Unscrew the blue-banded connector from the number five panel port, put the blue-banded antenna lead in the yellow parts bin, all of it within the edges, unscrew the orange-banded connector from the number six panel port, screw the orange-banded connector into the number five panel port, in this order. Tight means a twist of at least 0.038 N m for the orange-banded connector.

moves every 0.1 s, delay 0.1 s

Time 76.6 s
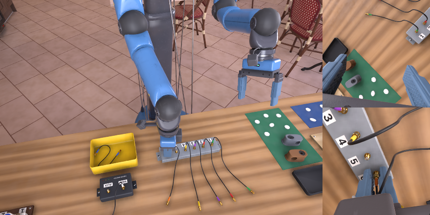C546 R506666354500600500491500400014e477577422 L577616370505591458434535567094e565583472

R500500500500554500500
R500499501500555500500
R500499501500554500500
R500500500500554500500
R499500500500554500500
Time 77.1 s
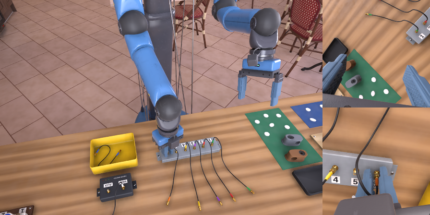C546 R506666354500600500410500457014e477577422 L577616370505591458434535567094e565583472

R499500500500554500500
R500500500500554500500
R500499500500555500500
R500499500500555500500
R500500501499552500500
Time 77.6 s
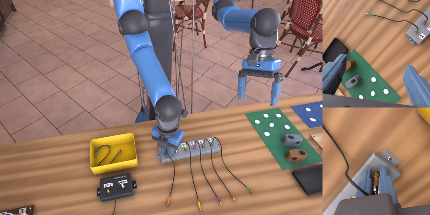C546 R505666354500600500417500556014e477577422 L577616370505591458434535567094e565583472

R500500500499547500500
R500500500500537500500
R500500500500520500500
hold
hold
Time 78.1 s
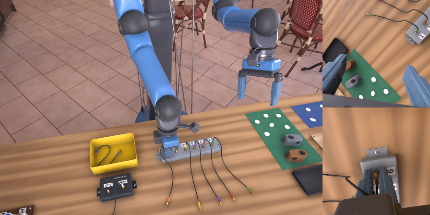C546 R505666354500600500478500598014e477577422 L577616370505591458434535567094e565583472

hold
R500499501500500500493
hold
hold
R500500500
